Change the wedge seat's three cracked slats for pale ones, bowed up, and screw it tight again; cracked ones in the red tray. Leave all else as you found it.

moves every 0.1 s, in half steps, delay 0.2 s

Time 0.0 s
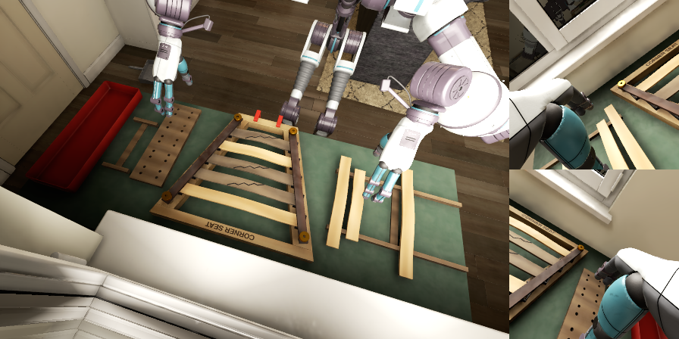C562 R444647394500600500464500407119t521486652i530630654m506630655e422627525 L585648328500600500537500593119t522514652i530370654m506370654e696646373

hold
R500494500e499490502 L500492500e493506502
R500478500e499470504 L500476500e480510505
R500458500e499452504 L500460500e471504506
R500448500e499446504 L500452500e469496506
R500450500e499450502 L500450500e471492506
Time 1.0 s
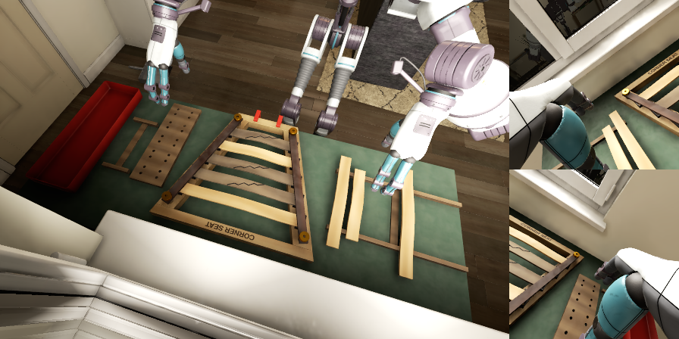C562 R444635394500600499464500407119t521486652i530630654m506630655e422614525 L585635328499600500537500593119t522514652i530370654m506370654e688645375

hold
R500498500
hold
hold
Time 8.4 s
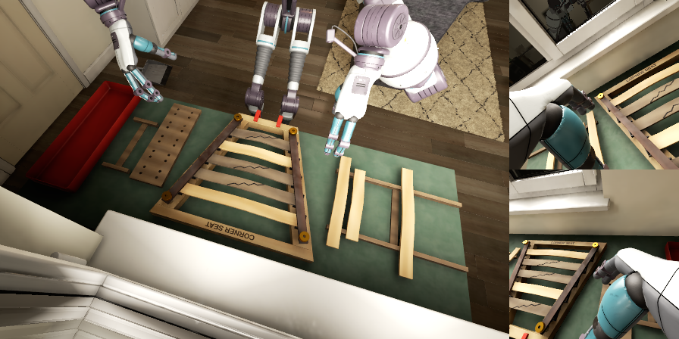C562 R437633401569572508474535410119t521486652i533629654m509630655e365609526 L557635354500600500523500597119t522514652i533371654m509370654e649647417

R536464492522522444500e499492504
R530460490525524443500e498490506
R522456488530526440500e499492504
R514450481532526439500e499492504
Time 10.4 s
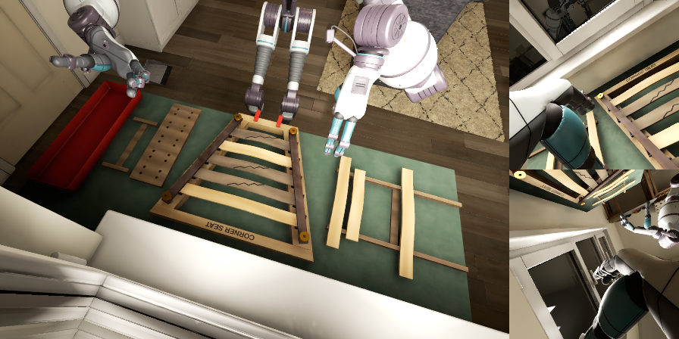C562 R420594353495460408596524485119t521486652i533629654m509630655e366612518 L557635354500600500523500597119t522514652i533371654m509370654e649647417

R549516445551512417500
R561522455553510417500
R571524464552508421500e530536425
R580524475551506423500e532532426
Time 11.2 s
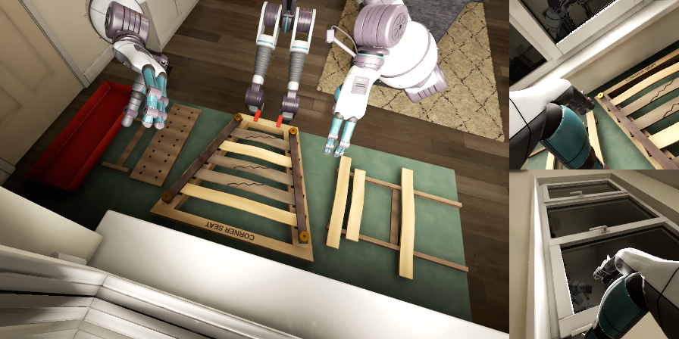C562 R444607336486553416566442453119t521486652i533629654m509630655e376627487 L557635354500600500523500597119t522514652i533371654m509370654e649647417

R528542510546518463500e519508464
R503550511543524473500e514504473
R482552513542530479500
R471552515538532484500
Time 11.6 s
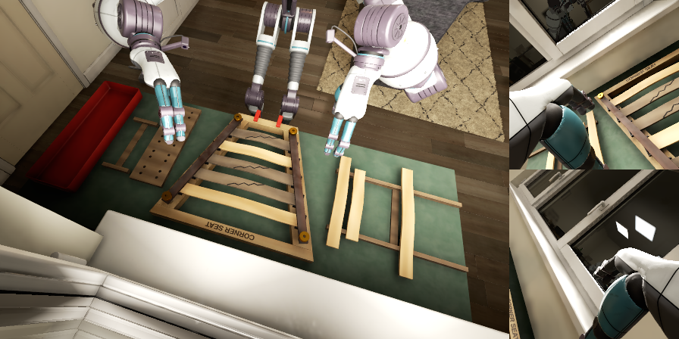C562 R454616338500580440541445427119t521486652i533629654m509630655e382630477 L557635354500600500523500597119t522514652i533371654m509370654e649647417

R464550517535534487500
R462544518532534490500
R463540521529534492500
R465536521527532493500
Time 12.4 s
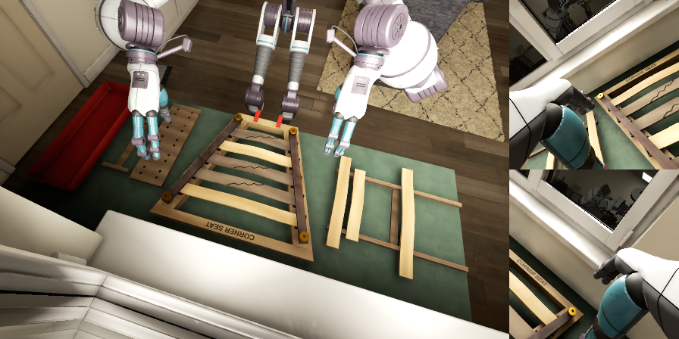C562 R441635348499598481492481402119t521486652i533629654m509630655e384631473 L557635354500600500523500597119t522514652i533371654m509370654e649647417

R478518519515524498500
R480516517513522499500
R483512514511518499500
R486510513509516498500
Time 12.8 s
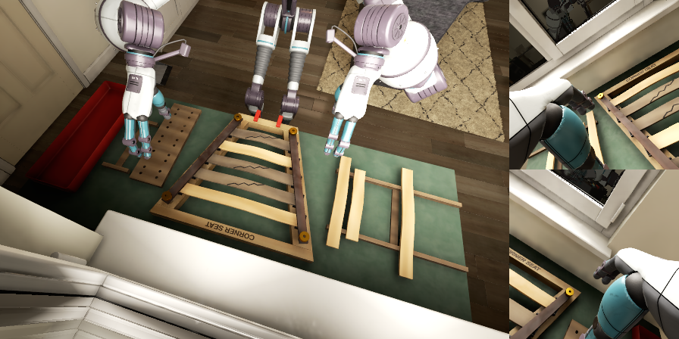C562 R436639352500600492473492404119t521486652i533629654m509630655e385631472 L557635354500600500523500597119t522514652i533371654m509370654e649647417

R488508511508514500500
R491506510506512500500
R494504507504508499500
R494502505502504501500
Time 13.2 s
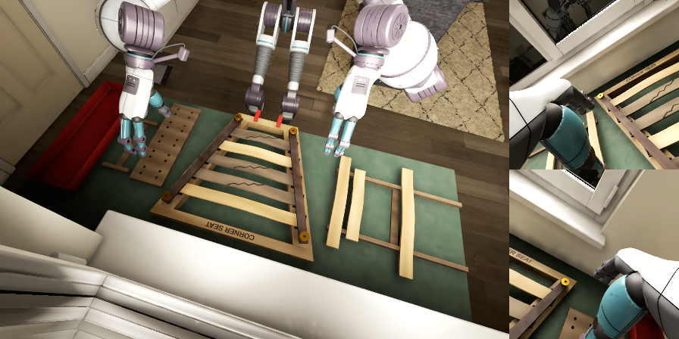C562 R433641355500600499463499407119t521486652i533629654m509630655e385631471 L557635354500600500523500597119t522514652i533371654m509370654e649647417

R497502503502502501500
hold
hold
R502502494i500499501 L498502501500502500500i500501501
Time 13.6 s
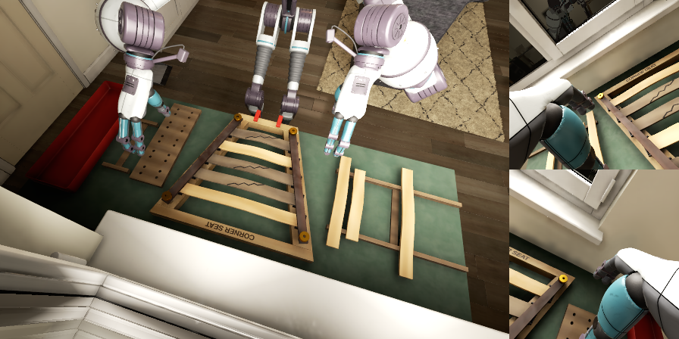C562 R432642356500600500460500408119t521486652i533629654m509630655e385631471 L557635354500600500523500597119t522514652i533371654m509370654e649647417

R503512474t500503501i500493501m500496500 L484506512500508500500t500497501i500506501m500504500e510488501
R507524448t500507501i500490501m500493500 L466512524500518500500t500493501i500510501m500507500e517478499
R510538422t500510501i500489500m500490500 L448518535500528500500t500490501i501511500m500510500e507488498
R512550408t500511501m500489500 L438524542500534500500t500489501m500511500
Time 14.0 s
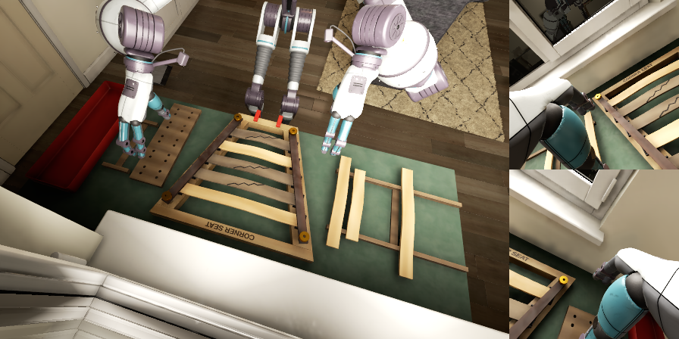C562 R433643353500600500460500408118t521488652i533624656m509628654e386631470 L555635356500600500526500596118t522512652i533376655m509372654e650646417

R514556402t500510500i501495499m500489500 L430526547499536502500t500490500i501506499m500511500
R514562408498500501500t500511500i501493500m500489500 L430526547501538502500t500489500i500507500m500511500
R511568426t500511500i500490500m500489500e540518464 L432526549502538501500t500489500i500510500m500511500
R507572446t500511500i500489500m500489500e529518479 L432524549502538501500t500489500i500511500m500511500
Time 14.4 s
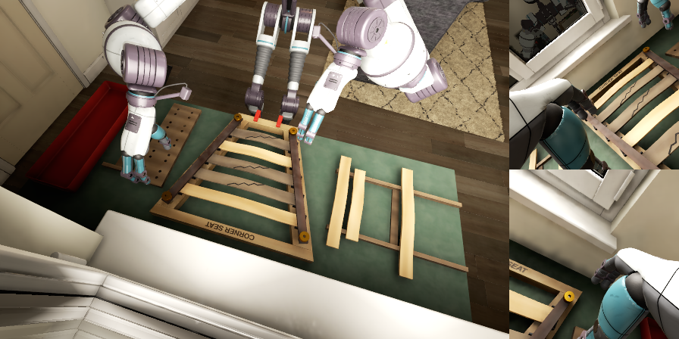C562 R435653334501600501460501408093t522501653i534614655m509615654e395634458 L543640365500600499548501588093t522499654i534386655m509385654e649646417

R502568465t500511500i500489500m500489500 L429524550500536500500t500489500i500511500m500511500
R502558480t500510500i500489500m500489500 L430524548499536502500t500490500i500511500m500511500
R500536492t500509500i500489500m500489500 L432526549501538502500t500491500i500511500m500511500
Rt500509500i500489500m500490500 L432524549502538501500t500491500i500510500m500510500
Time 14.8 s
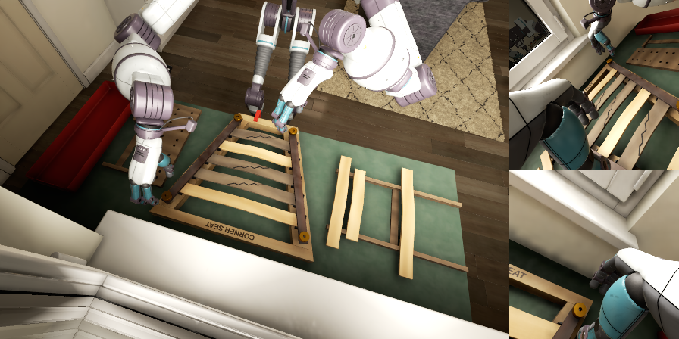C562 R437667324500600501460501408066t522515653i534601655m509601655e402638452 L528645375501600499570500572066t522486653i534399655m509399654e642650415

Rt500509500i500495500m500495500 L432524549502536501500t500491500i500505500m500505500
R500500500t500501500i500498500 L430524548499536502500t500499500i500502500
Rt501515497i499491498m500491498 L430528547499538502500t501485497i499510498m500509498
Rt500501500i500499500m500498500 L430528547502538501500t500499500i500502500m500502500
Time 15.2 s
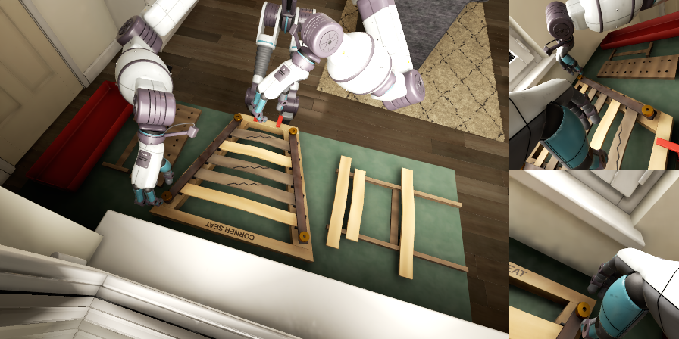C562 R437670323500600500460500408045t522525653i534590655m509591655e403640452 L514650385500600500586500551045t522475654i534410655m509410654e634654413

Rt500506499i500497499m500497499 L430536547502534501500t500494499i500503499m500503499
Rt499495501i501504501m500503501 L432546547502528501500t499505501i500496501m500496501
L442554542500520500500
L453556534500512500500
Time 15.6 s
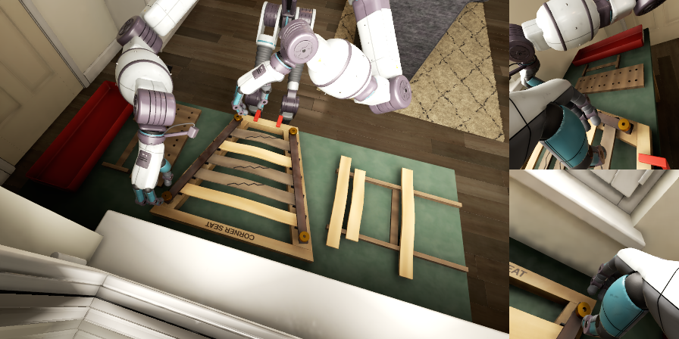C562 R437670323500600500460500408036t522530653i533586654m509587654e403640452 L500657395500600500596500527035t522470653i534414654m509414654e624658411

L464554525499506502500
L476546518
L487528511
L494510505
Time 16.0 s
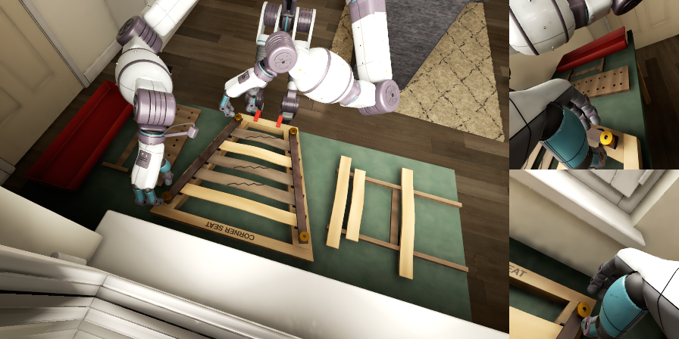C562 R437670323500600500460500408041t521527653i534589655m509588654e403640452 L491668401500600500598500520041t521473653i533412655m509411654e617665414

hold
hold
R505518497 L501516498
R510534495 L499534498
R509540496 L499538498
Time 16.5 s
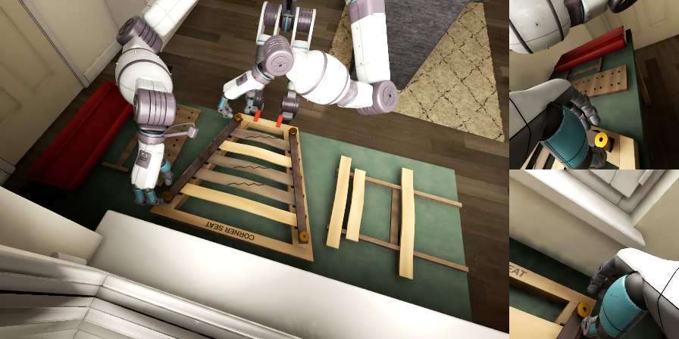C562 R437670323500600500460500408041t521527653i534589655m509588654e403640452 L490670402500600500598500520041t521473653i533412655m509411654e616667415

R507530498 L499528498
R502526499 L500524500
R502522501 L499522502
R500514500 L500514500
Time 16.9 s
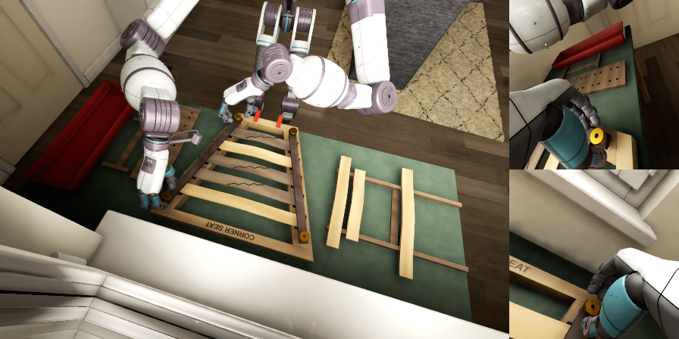C562 R438677323500600500460500408041t521527653i534589655m509588654e405643452 L489677402500600500598500520041t521473653i533412655m509411654e618669418

hold
hold
R498504499t500503500i500496500m500497500 L500502500t500496500i500504500m501501501
R498498499t500505500i500494500m500495500 L500494500t500494500i500505500m501503501
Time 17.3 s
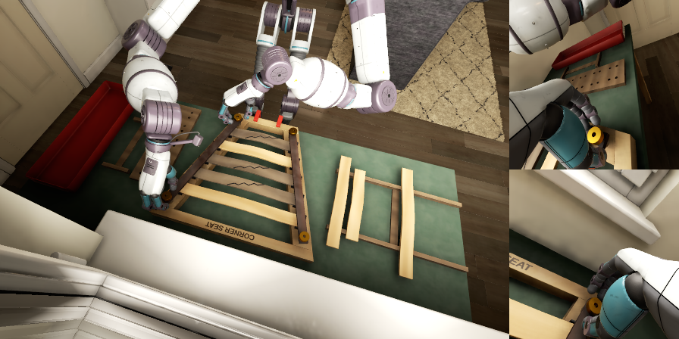C562 R439678323500600500460500408040t521528653i534589655m509588654e406644452 L489678402499600499598501520040t521473653i533412655m508412653e618670419

R498496499 L500494500i500505500
Rt500504500i500494500m500495500 Lt500495500i500505500m500504500
Rt500503500i500494500m500495500 Lt500496500i500505500m500504500
Rt500503500i500494500m500495500 Lt500496500i500506500m500504500
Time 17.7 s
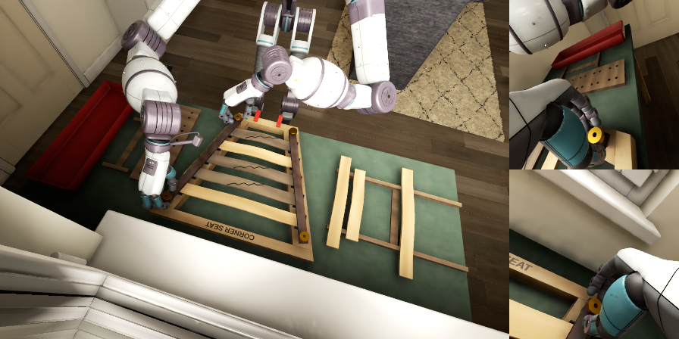C562 R438678322500600500460500408032t521532653i534584655m509584654e406644452 L489678402500600499598500520032t521468653i533416655m509414654e618670418

Rt500503500i500494500m500495500 Lt500496500i500501500m500504500
Rt500504501i500494500m500500499 Lt500501500m500504500
Rt501500500i499498499m500499499 Lm500504500
Rt501510498i498495498m500494498 Lm500504500
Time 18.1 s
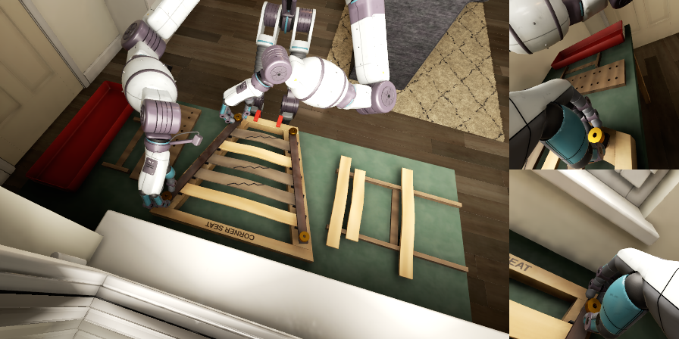C562 R438678323500600500460500408024t521535653i534578655m509580655e405644453 L489678402500600500598500520025t522465653i534420655m509419654e618669418

Rt502518494i498491496m500489496 Lt500499499i500502499m499500500
Rt502518494 Lt501489497i499507498m499503498
Rt501519494i499489497m500489496 Lt501486497i499508498m499505498
Rt501518495
Lt501486497i499509498m500505499
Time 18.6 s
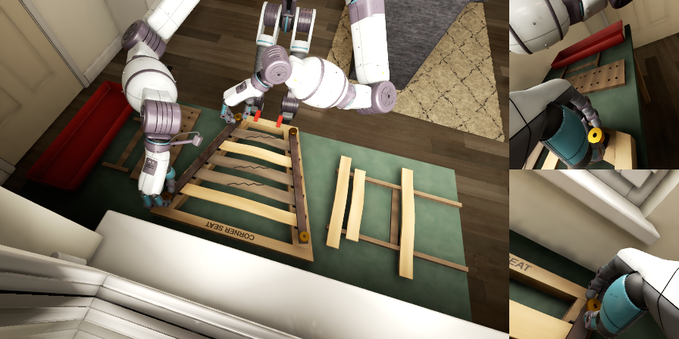C562 R438678323500600500460500408020t522537653i534575654m509579654e405644453 L489678402500600500598500520022t521464653i533420655m508422654e618669418

Lt502483495i499510497m500506497
Lt502482495i499511497
Rt501520494m499489496 Lt502481494m500507497
R499498502 Lt502480494i498512497
R498498501500496500500t502521494i497490497 L501498502500496500500
R497498503500466500500e475484514 L501498502500472500500i498512496
R497498503500432500500t502524492i497488496m499487495e456466523 L499500502500444500500t503480494
R495498503500416500500t502527491i498486495m499486495 L499500502500428500500t504477492i497514495m500509496
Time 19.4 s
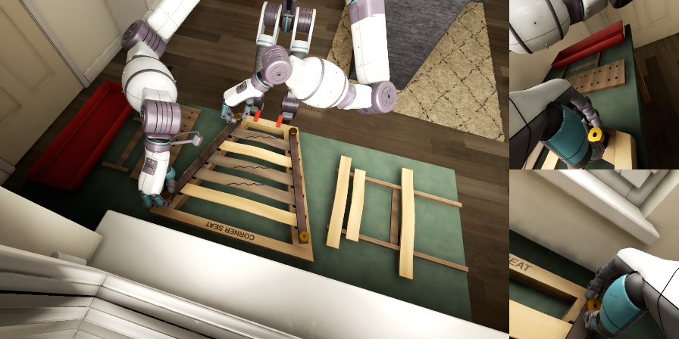C562 R438678323500600500461500408019t522537653i535575655m509578654e405644453 L489678402500600500598500521019t521462653i534421655m509423653e618669418

R496498501500416500500t502529489i497484494m499485494 L499500502498426499500t505474491i497515495m500510496
R494498500501418498500 L499498502498430499500t505471489i497516494m499511495
R494498500501420498500t501529489 L499500502499430498500e439528516
R494498498501422498500 L498500501499430498500t505472490
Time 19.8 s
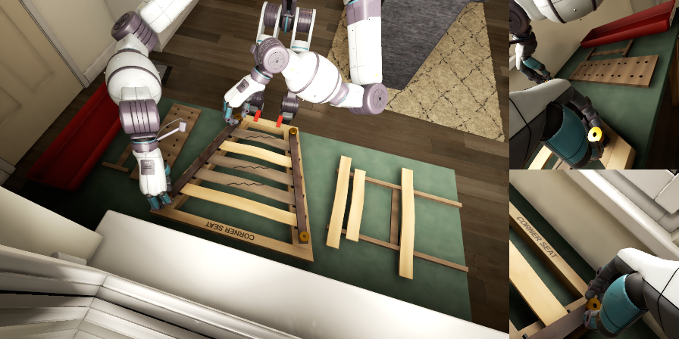C562 R438678323499600500512500401018t523538653i534575655m508578655e399638456 L489678402499600500580500560019t520462653i534421655m509423653e613676423

R494498498501424498500 L498498501498434499500i497517494
R495498496501448498500 L498498501498456499500
R497498497500478500500
hold
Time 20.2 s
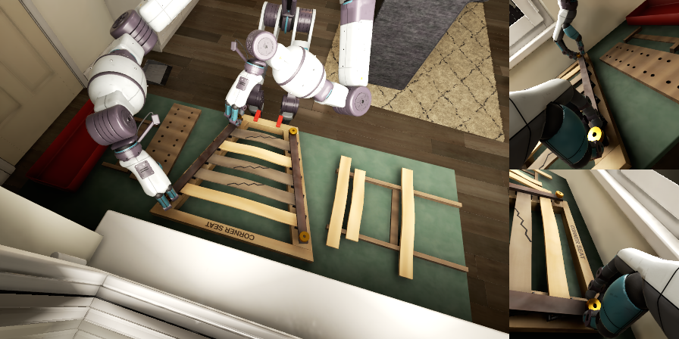C562 R438678323500600500563500422018t523538653i534575655m508578654e401635451 L489678402499600500543500590018t520461652i534421654m508424653e600682427

hold
Rt499523492i498487495m500488495 Lt505477493i498514496m500509497
Rt499509498i499495499m500495499 Lt502491498i499505499m500503499
Rt500499500i500501500m500501500 Lt500501500i500499500m500499500
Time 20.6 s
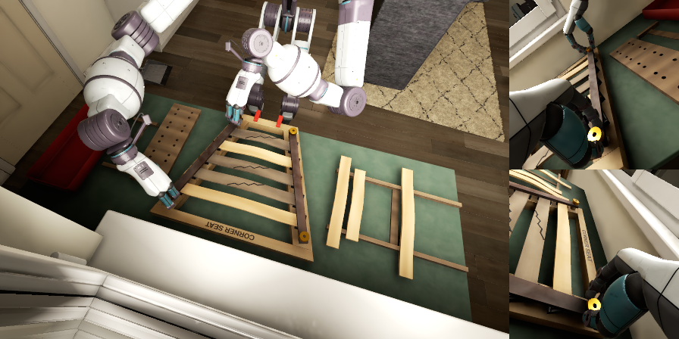C562 R438678323500600500570500429018t523538653i534575655m508577654e402635450 L489678403500600500536500593018t520461652i534421654m508424653e597683428

hold
Ri500501500 Li500499500
R496500499t500500499m500501500 Lt500500499m500499500
Rt500498500i499502500m500502500 Lt500502500i500498500m500497500
Rt499494500i499508500m500507500 Lt501507500i500493500m500492500
Rt498490501i499513499m501509500 Lt501512500i499490499m501487500
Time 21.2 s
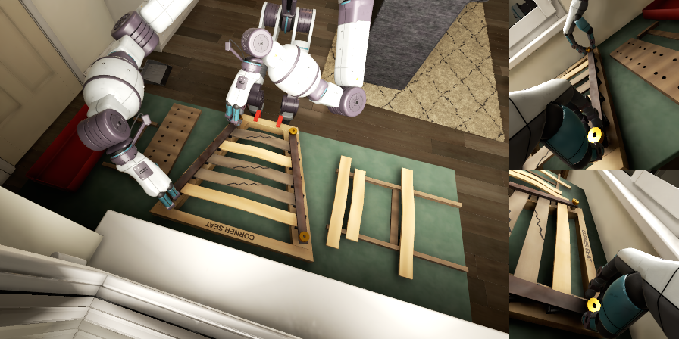C562 R438678323500600500570500429023t524535653i535577655m508579655e402634450 L489677402500600500536500593023t520464653i534419655m508422654e597683428

Rt498491500i499515498m501509499 Lt501509501i499492500m501490501
Rt499495500i500508499 Li500497500
Ri500502500m500503500
Ri500498501
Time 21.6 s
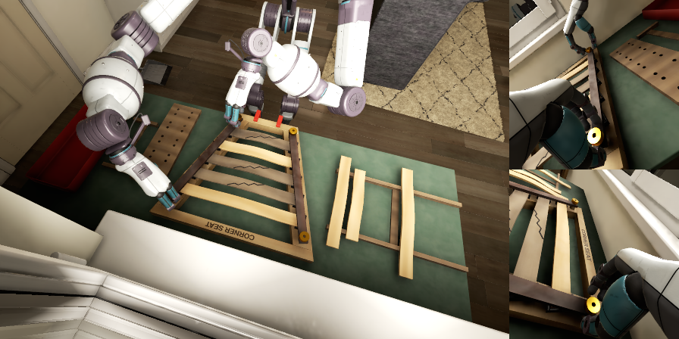C562 R437678323500600500570500428042t522527653i533590654m508588655e402634450 L489677402500600500536500593043t521474653i534410654m509410654e597683428

hold
hold
R503498497 L499498496
R506498493m501500500 L496498491
R512498489 L494498484
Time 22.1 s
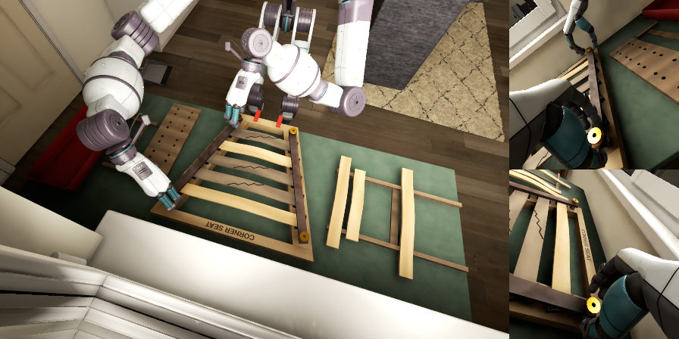C562 R438678323500600500570500428046t522525653i533591655m508591655e403634450 L489677402500600500536500593045t521475654i534410654m509409654e597683428

R515500485 L493500481
R509500477 L484500483
R500500471 L477502487
R501500469t499504500 L473502486500498500500t502496499e476492489
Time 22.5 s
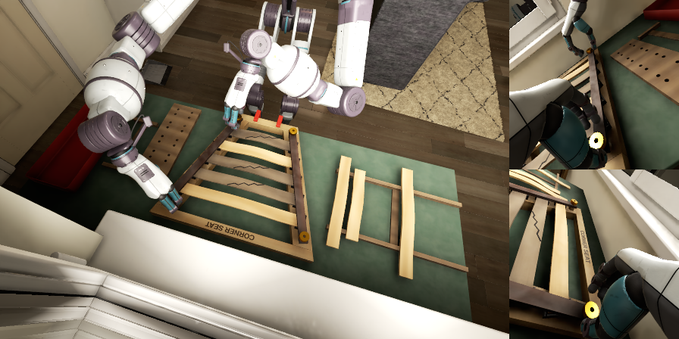C562 R440677321500600500570500428046t522525653i533591655m509591655e404634447 L488677400500600500536500593046t521476654i534410654m509409654e596682427

R507502469t498507500 L474502480t502493499
R515502471 L482500474t502490499
R524502476t501511499 L492500471t500487499
R531502488t503511499e510494488 L503500468t497487498
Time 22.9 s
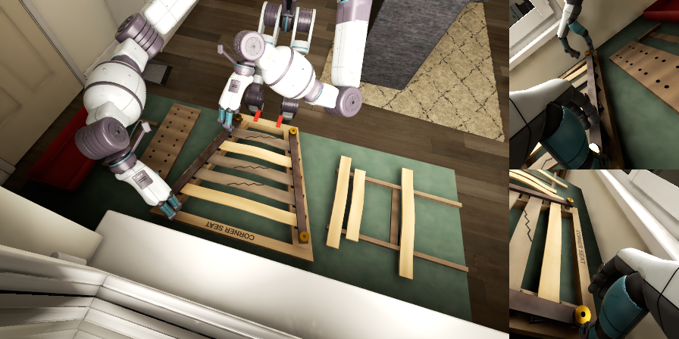C562 R439677316500600500570500428052t520518654i533591655m509591655e409632443 L483677398500600500535500594053t522483654i534410654m509409654e592681425

R534500497t506510499 L513500470t494488498
R531500509 L523500478t492493499
R528500518t508502500 L529500485500502500500t491497499
R518500526t508498501 L532500497t493502500
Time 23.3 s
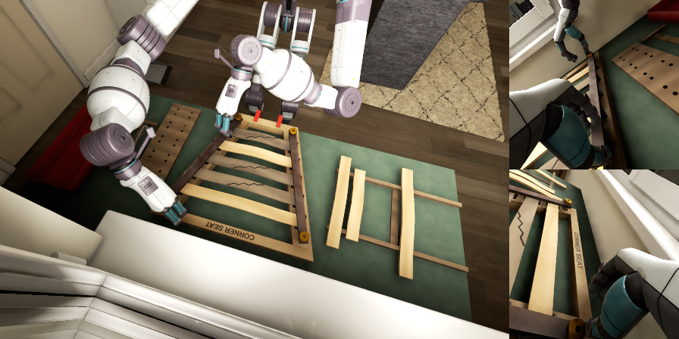C562 R444677312500600500570500429042t516529652i533591655m509591655e411631439 L482677392500600500535500594040t528470652i534410654m509409654e591680424

R504502528t505496501 L529500506t495505501
R492502527t500494501 L523502515t498507501
R486500525t499492501 L515500521t500507501
R476500520t497490501 L507500527t501506501
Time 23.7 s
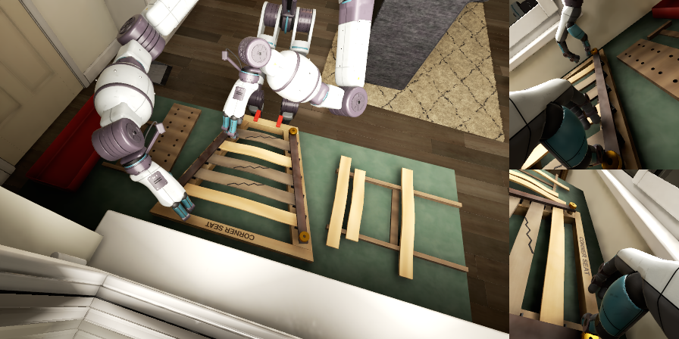C562 R448677316499600499570500429038t524533652i533591655m509591655e409633443 L488677390500600500535500594037t518467652i534410654m509409654e597680424

R469502512t496488501 L498500529t503507501e498504501
R466502503t493488501 L488502528t504507501e488502499
R465502492t491489501 L479500521t506506501
R470502481t489493500 L471500513t507503501
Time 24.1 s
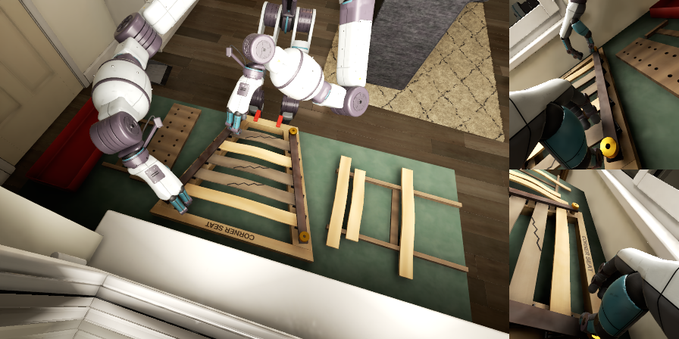C562 R446677320500600499570500428040t528530653i533591655m509591655e405634447 L490677395500600500536500593043t516473652i534410654m509409654e599681426

R481502474t490499500 L468500503t507500501
R494502471t494502500 L471500492t507496500
R504500472t498504500 L476500483t505493500
R513500477t503506500 L482500476t503491500
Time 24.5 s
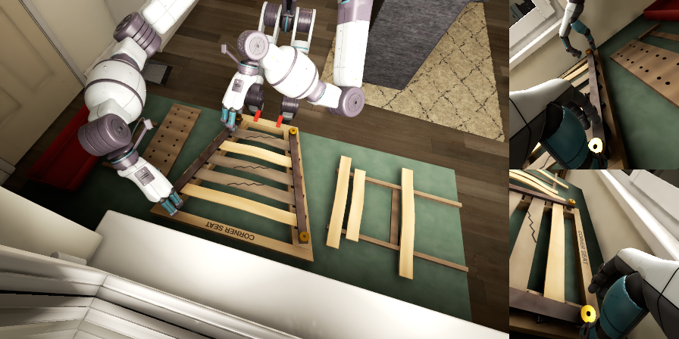C562 R440677318500600500570500428053t519518654i533591655m509591655e406633445 L486677399500600500536500593052t520482654i534410654m509409654e594682426

R516500482t505507499 L489500472t500489499
R493500496t506508499 L503500470t497489499
R467500513t507508499 L513498470t495491499
R472500540t507506500e460504538 L521498477t492494499
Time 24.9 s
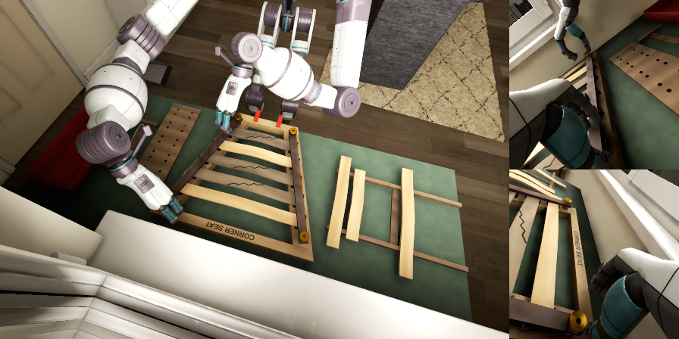C562 R441677313500600500570500428051t516520653i533591655m509591655e411632440 L482677395500600500536500593049t528479654i534410654m509409654e590681424

R495500559 L527500485t489497499
R511500547t500499501 L530500496t489502499
Rt498498500 L530502504t491506500
R504500501t498497500 L525502514t494509501
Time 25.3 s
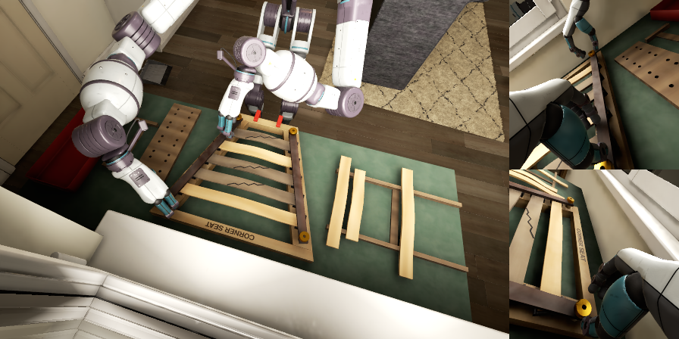C562 R437677319500600499570500428043t523528653i533591655m509591655e404633447 L485677390500600500535500594036t525466652i534410654m509409654e594680424

L519502520t497511501e520502504
L507500527t500510501
R498498501 L498500529t502509501
L488500526t504507501
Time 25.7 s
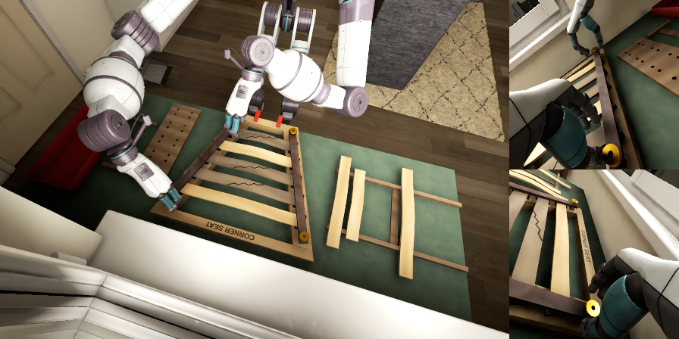C562 R439677322500600500570500428045t522525653i533591655m509591655e403634449 L490677392500600500535500594040t516470652i534410654m509409654e599681425

L481500522t506504501
L475500514t506501501
L470500504t507498501
L473498492t505495501
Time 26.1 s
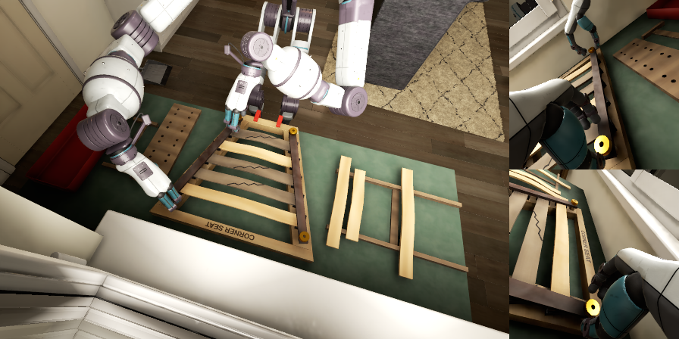C562 R438677322500600500570500428046t522525653i533591655m509591655e403634449 L489677398500600500536500593050t516480653i534410654m509409654e597682426

L475498485t504492500
L484500477t502490500
L490500470t501489499
L503500468t498488499
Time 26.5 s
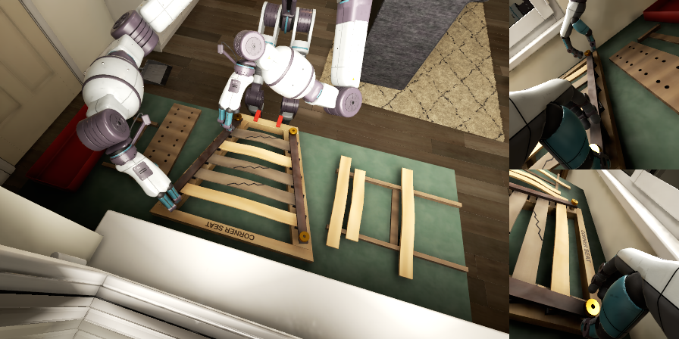C562 R438677322500600500570500428046t522525653i533591655m509591655e403634449 L483677397500600500536500593053t523483654i534410654m509409654e591681425

L513500470t495489498
L522502475t493492498e527492493
L528502481t489494498
L533500493t489500500
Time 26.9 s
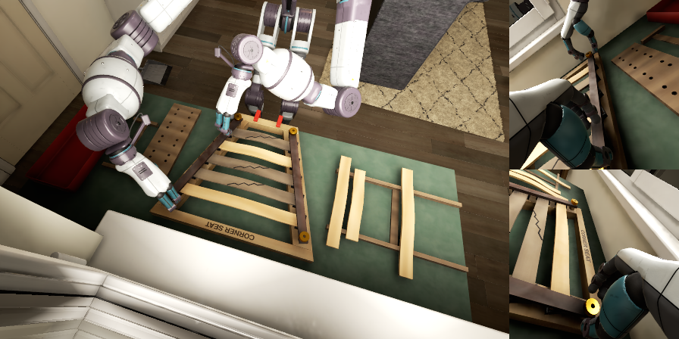C562 R438677322500600500570500428046t522525653i533591655m509591655e403634449 L482676393500600500535500594044t531474654i534410654m509409654e591680424

L529502506t491504500
L525502515t493507501
L519502522t497508501
L509500526t500510502
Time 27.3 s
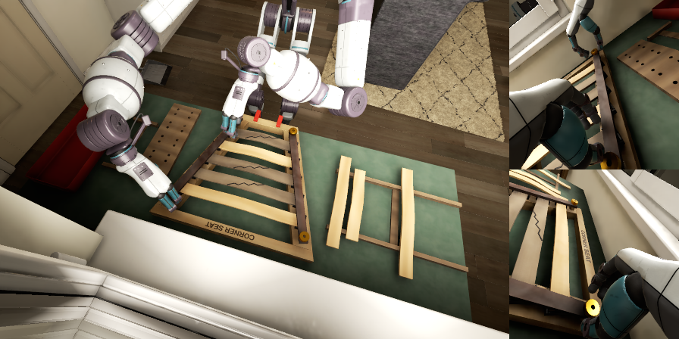C562 R438677322500600500570500428046t522525653i533591655m509591655e403634449 L488676390500600500535500594036t519466652i534410654m509409654e597680424

L499500527t502509501
L488500526t504507501
L479500521t506504501
L473498513t507501501
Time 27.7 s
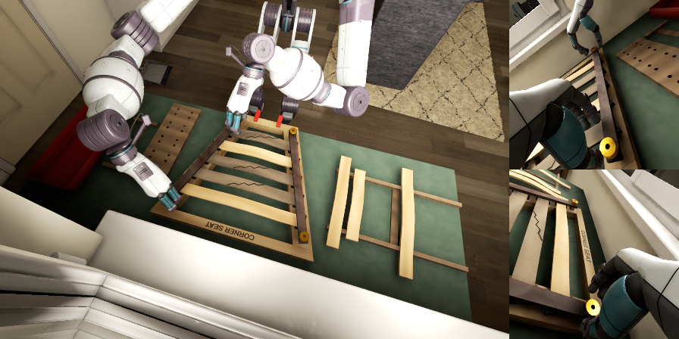C562 R438677322500600500570500428046t522525653i533591655m509591655e403634449 L490677395500600500536500593044t514474653i534410654m509409654e598681426

L470500504t508499501
L471500494t508496500
L475500485t506493500e481492488
L482498476t504491499e489490487
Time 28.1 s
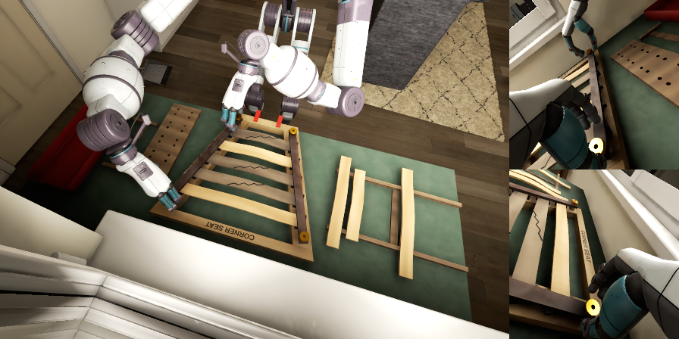C562 R438677322500600500570500428046t522525653i533591655m509591655e403634449 L486676398500600500536500593052t519482654i534410654m509409654e594682426

L492500471t501490499e497490489
L501500467t498489499
L511500468t495490499
L522500475t493493499
